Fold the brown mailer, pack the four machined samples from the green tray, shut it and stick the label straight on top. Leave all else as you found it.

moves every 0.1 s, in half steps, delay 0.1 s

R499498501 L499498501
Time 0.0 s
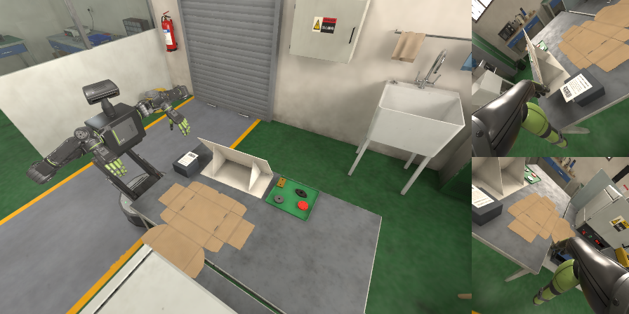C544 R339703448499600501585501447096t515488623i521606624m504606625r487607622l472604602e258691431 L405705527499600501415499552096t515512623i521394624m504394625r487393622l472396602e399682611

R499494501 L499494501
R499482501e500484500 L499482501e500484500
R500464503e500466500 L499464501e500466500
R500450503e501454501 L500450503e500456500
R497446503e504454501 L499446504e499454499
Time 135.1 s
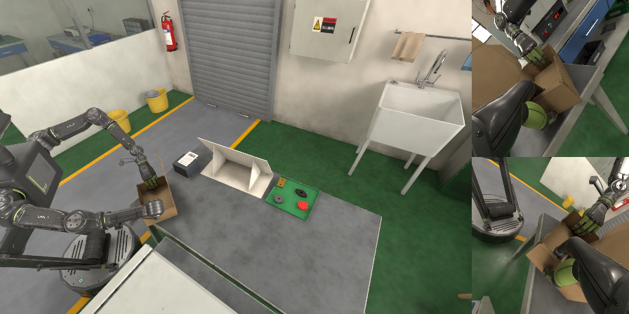C544 R390749400503600499437503578003t516538623i518558625m505555624r488551621l472554610e336697368 L368752457520598491450518585006t516461623i521441625m504439625r488436621l472433610e296666517

L506496500515494467500t499501500i500500501l500502499
L506496500514494467500t500502500i500499500m500501499
L506496500514494465500i500501500r500499500
L506498500515494467500m500500501l500501500
L506502500513494473500t501498500i500502500l500504500
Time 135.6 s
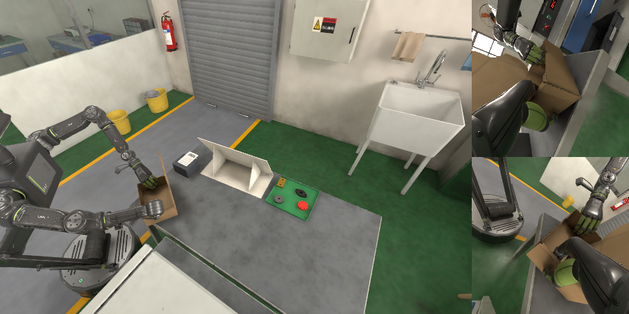C544 R390749399503600499438503578003t516538623i518558625m505555624r488551621l472554610e336697368 L370751457545589504452520586009t515464623i521441625m504439625r487435621l473433609e296664517

L504506500507496481500t501496499i500502499m500501500
L501510498505498489500t500497500m500503499l499502500
L501514498m500502499
L501516498i500499500e500524511
L500518500t500498499m499500500l500501500e498528514
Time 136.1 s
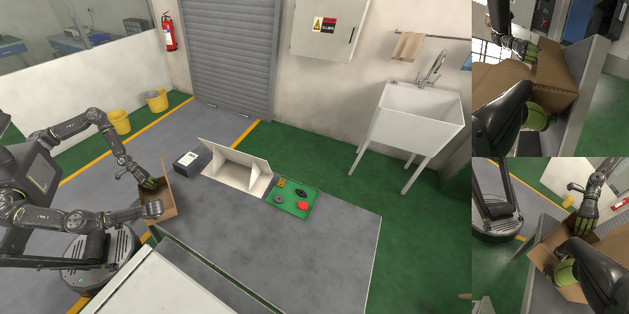C544 R390749400503600499438503578003t516538623i518558625m505555624r488551621l472554610e336697368 L372753458558581512453521586008t515466624i521443624m504441625r487434621l473434609e297668516

L498524499e499530513
L497528501t501499500i500499501r500499500e500530511
L497528501
Lt501497500
Lt501497499
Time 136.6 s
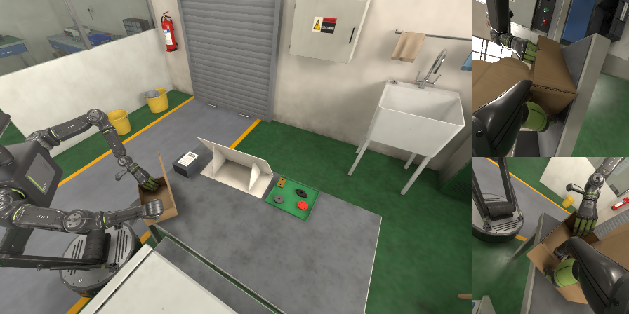C544 R390749400504600499438503578003t516538623i518558625m505555624r488551621l472554610e336697368 L372754458557581512452521585010t514467624i521442625m503440625r487433621l473434609e297670518

Lt501498499
L499524502i500499500
L501516503t501499500r500499500
L501506503503504499500
L503498503
L505490504501504498500
L503490503
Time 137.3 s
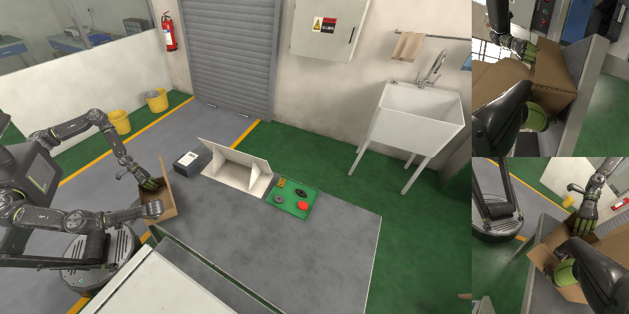C544 R390749400503600499438503578003t516538623i518558625m505555624r488551621l472554610e336697368 L372754458557582511453520586011t515467624i521441625m503440625r487432621l473434609e297669518

Lr500499500
L500498500
hold
hold
Le494514515
Le493532523
